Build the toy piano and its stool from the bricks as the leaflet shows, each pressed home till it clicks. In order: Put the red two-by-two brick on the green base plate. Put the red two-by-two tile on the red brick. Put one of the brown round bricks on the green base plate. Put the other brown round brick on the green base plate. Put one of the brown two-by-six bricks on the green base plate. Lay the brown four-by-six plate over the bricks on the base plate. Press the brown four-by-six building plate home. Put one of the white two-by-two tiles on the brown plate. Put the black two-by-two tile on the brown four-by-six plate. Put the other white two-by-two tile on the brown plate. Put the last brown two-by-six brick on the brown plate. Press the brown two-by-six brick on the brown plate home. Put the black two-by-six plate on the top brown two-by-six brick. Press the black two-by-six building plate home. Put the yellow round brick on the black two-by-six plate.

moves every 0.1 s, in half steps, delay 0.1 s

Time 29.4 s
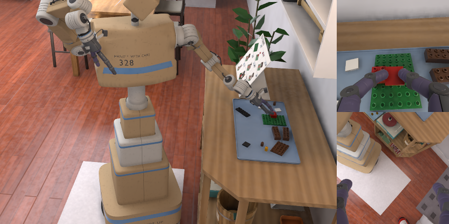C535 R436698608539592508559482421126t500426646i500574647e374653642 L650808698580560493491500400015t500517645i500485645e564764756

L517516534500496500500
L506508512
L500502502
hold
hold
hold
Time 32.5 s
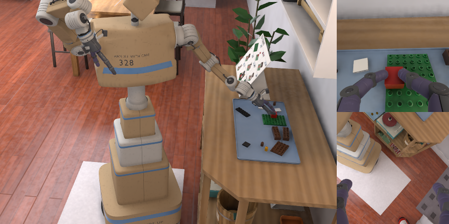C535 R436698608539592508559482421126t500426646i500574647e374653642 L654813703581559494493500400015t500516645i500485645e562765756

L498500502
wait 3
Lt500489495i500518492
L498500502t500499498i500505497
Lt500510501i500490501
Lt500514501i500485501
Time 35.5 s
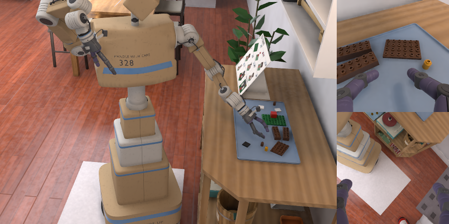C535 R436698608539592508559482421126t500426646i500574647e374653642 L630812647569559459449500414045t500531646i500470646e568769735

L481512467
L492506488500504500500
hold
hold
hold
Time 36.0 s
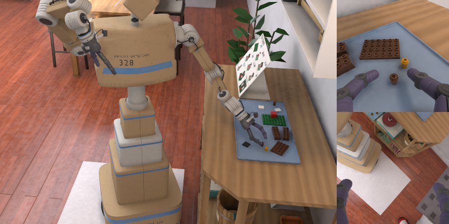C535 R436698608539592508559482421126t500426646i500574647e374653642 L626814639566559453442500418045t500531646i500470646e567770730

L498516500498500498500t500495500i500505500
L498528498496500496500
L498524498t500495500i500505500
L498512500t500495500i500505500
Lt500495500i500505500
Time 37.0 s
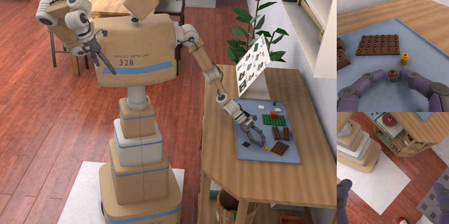C535 R436698608539592508559482421126t500426646i500574647e374653642 L626818638567557452442500418020t500518646i500481646e565771729

Lt500495500i500505500
Lt500498500i500505500
Lt500494497i500510496
Lt500487493i500520490
Lt500481490i500527485
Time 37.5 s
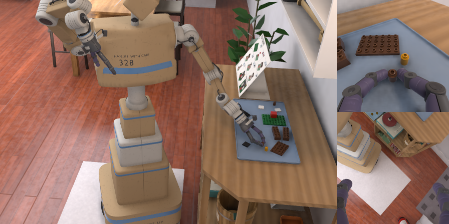C535 R436698608539592508559482421126t500426646i500574647e374653642 L626818638567557452442500418012t500514646i500486647e565771729

hold
L498498502
L502482506
L508466516
L525468541e521480539
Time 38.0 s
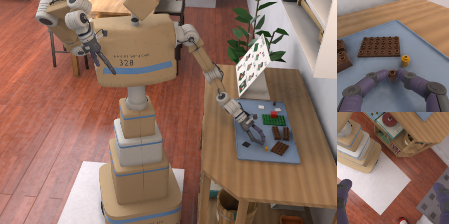C535 R436698608539592508559482421126t500426646i500574647e374653642 L626816639567557452442500418009t500513645i500487646e566771730

L542478569e524472559
L552488583e520470565
L554492587e516470562
L556494588e514466558
L554496587e511466552
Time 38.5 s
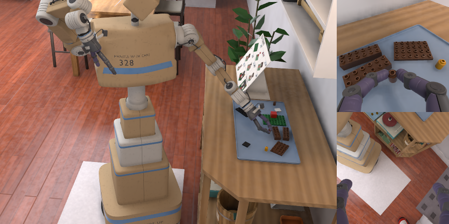C535 R436698608539592508559482421126t500426646i500574647e374653642 L638811658567557452442499418009t500513645i500487646e570765744

L554498587e511466546
L554500589502498502500
L554502589
L554502587
L552506585
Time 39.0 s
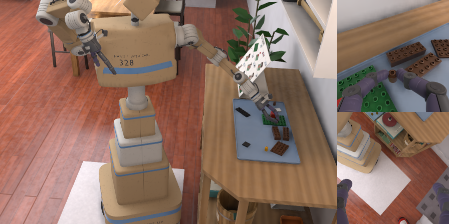C535 R436698608539592508559482421126t500426646i500574647e374653642 L653811681566558453443499418009t500513645i500487646e572756757

L550510581e512472518
L536516559
L521520537
L508516518
hold
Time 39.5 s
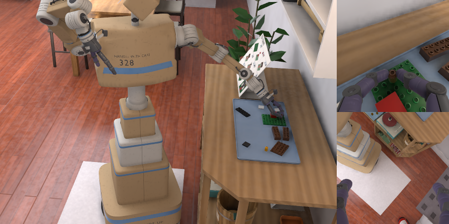C535 R436698608539592508559482421126t500426646i500574647e374653642 L663815697566558453443499418009t500513645i500487646e574752760

hold
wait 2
L498502500
L498504498
L498506500500502500500
L498506502
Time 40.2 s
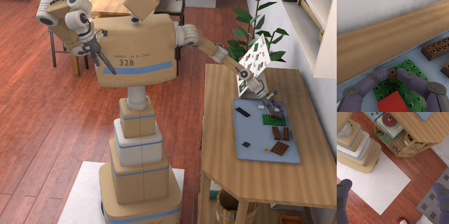C535 R436698608539592508559482421126t500426646i500574647e374653642 L663815697567558453443499418009t500513645i500487646e574752759

L498508502
L498508500
L496510502
L496514502
L496516502
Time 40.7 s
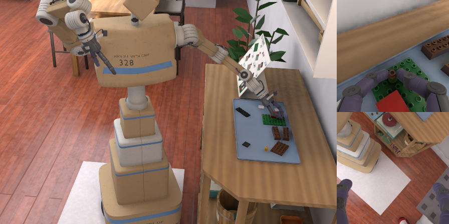C535 R436698608539592508559482421126t500426646i500574647e374653642 L663816697566558453442500418009t500512645i500487646e574753758

L494518502
L494522502
L496518502
L494520504
L494522504
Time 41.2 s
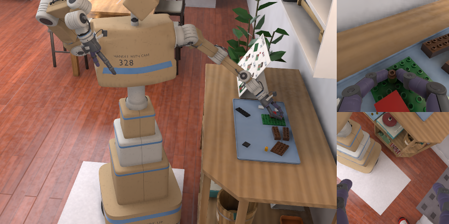C535 R436698608539592508559482421126t500426646i500574647e375653642 L663817696567557452442500418009t500512645i500486645e574754758

L500502502500500502500
hold
hold
hold
hold
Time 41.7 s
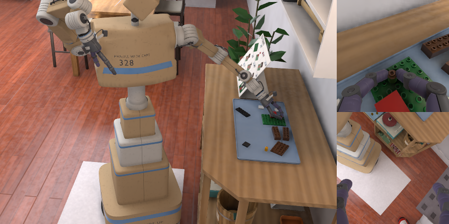C535 R436698608539592508559482421126t500426646i500574647e375653642 L663817696566557452442499419009t500512645i500486645e574754758

hold
L498502502t500489496i500518492
L498500502t500497499i500505499
Lt500501500i500499500
L498496502t500503500i500497500
L498480500t500503500i500496500
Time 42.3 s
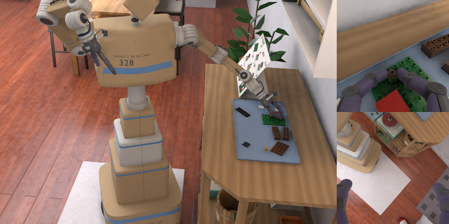C535 R436698608539592508559482421126t500426646i500574647e374653642 L663817697566558452442499418012t500514645i500485646e574753758

L500458500
L498438500t500502500e501478524
L498424500t500503500e495486522
L498432500t500503500i500499500e494494512
L500450502i500499500e498494508
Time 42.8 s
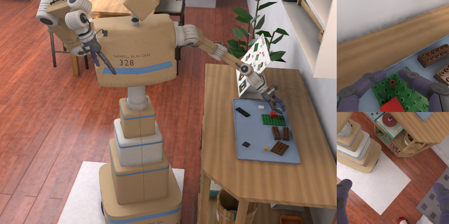C535 R436698608539592508559482421126t500426646i500574647e374653642 L663805696566558452442499418020t500518645i500481646e573750763

L500474502500500500500i500499500
Lt500501501
hold
L498500500
Li500499500
B503500500
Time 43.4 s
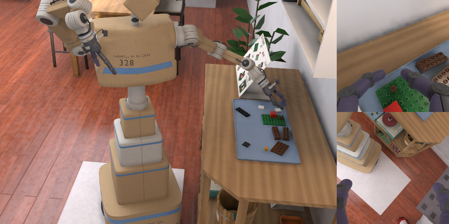C535 R436698608539592508559482421126t500426646i500574647e374653642 L663798696566558452442499418024t500521646i500480646e573749764

B510499500
B517497500
B523497500
B530496499
B536495499
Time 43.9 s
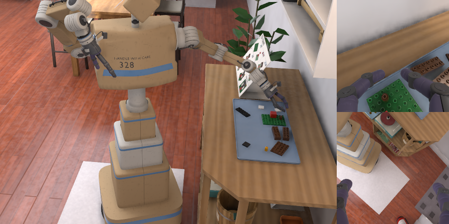C535 R437698600539592508559482421126t500426646i500574647e375653636 L664798688566558452442499418025t500521646i500479646e573749757

B540494500
B544494500
B548494499
B549493499
B551493499
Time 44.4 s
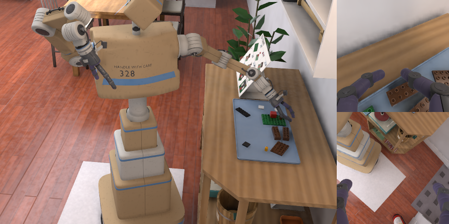C535 R440698577539592508559482421126t500426646i500574647e378653614 L667798665566558452442499419025t500521646i500479646e577749735

B552493500
B552493500
B549493499
B546494499
L498500504500500500500 B543494499
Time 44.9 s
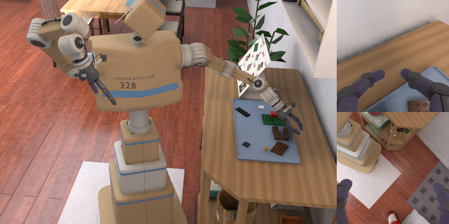C535 R443699550539592508559482421126t500426646i500574647e381653587 L671798638566558452442499419025t500521646i500479646e580749708

B539495500
L498500500 B532496500
B527496500
B521497500
B514498500
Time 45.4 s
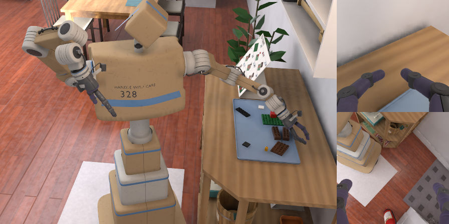C535 R445698533539592508559482421126t500426646i500574647e383653569 L673798620566558452442499419025t500521646i500479646e583749689

hold
hold
hold
L495506524500490500500t500510500i500491501
L494512546500480500500i500490501e468522511
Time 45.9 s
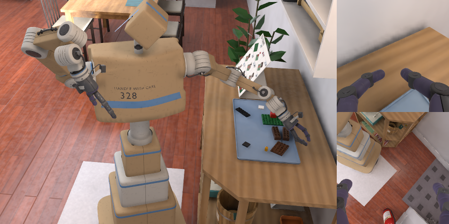C535 R445698531539592508559482421126t500426646i500574647e384653565 L673798618566558453442499418025t500521646i500479646e583749686

L490516570500472500500i500492500e452534514
L489516588500466500500e447530518
L487516598500462498500e449520522
L489514598500460498500e455514520
L489512600500458500500e452524508
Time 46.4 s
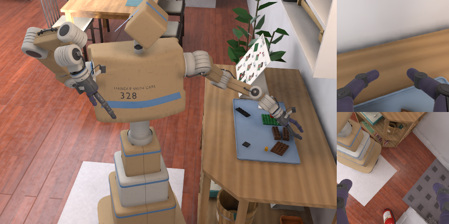C535 R445698530539592508559482421126t500426646i500574647e384653565 L671802640577558473468499405044t500531646i500470647e571756690

L489512598502460500500e452530498
L489514598502460500500e460524497
L491512596500460498500e470514501
L491512596500460498500e478508503
L489512596502460500500e484504501
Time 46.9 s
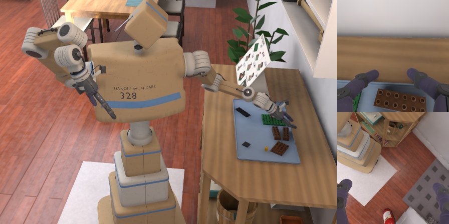C535 R445698530539592508559482421126t500426646i500574647e384653565 L669805666581558502504499400044t500531646i500470647e560761691

L489512596502460500500e490504500
L491510596500460498500e496502498
L491512598500460500500e502502498
L491510598502460500500e508502494
L493512598502460500500e509512482
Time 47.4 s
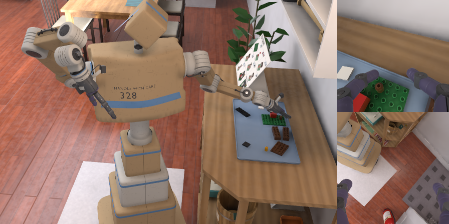C535 R446698530539592508559482421126t500426646i500574647e384653565 L667808693575558531538499408044t500531646i500470647e558762691

L493512596502460498500
L491512594502460498500
L491512598502460500500
L493514596500462500500
L493514596500462500500
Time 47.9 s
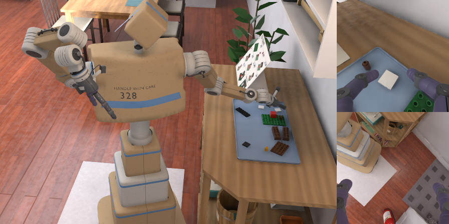C535 R446698530539592508559482421126t500426646i500574647e384653565 L665811719560558556568500427044t500531646i500470647e563764687

L495512578500468500500
L498510554502476500500
L499508528
L498502510
hold
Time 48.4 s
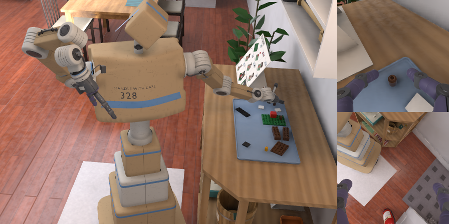C535 R446698530539592508559482421126t500426646i500574647e384653565 L664814734547557567582500443044t500531646i500470647e573761682

hold
hold
hold
L500502500
L500502500
L500502500
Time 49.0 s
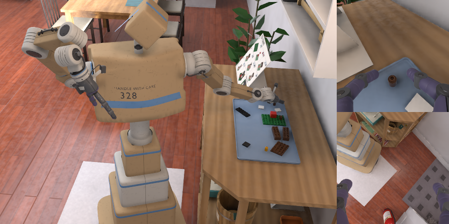C535 R446698530539592508559482421126t500426646i500574647e384653565 L664814734547557567582500443044t500531646i500470647e573761682

hold
hold
L496516500498498498500t500494500i500505500
L494530500
L496526502t500494500i500505500
L498514502t500494500i500505500
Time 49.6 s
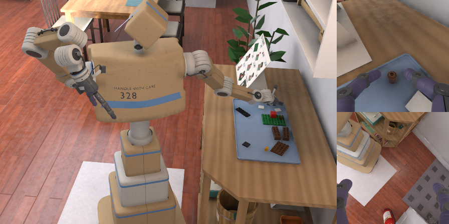C535 R446698530539592508559482421126t500426646i500574647e384653565 L663818734547558567582499443035t500525646i500474647e574761681

Lt500494500i500505500
L498502500t500494500i500505500
Lt500494500i500505500
Lt500494500i500505500
Lt500494500i500505500
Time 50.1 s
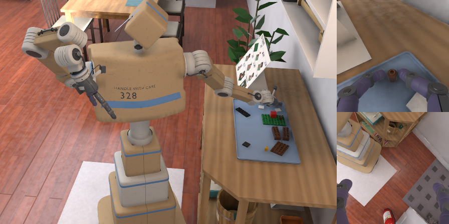C535 R445698530539592508559482421126t500426646i500574647e384653565 L663819734547558567582499443018t500516646i500481647e575762680

Lt500495500i500505500
Lt500499500i500501500
Lt500493496i500511495
Lt500486493i500522490
Lt500481490i500528486
L498498500
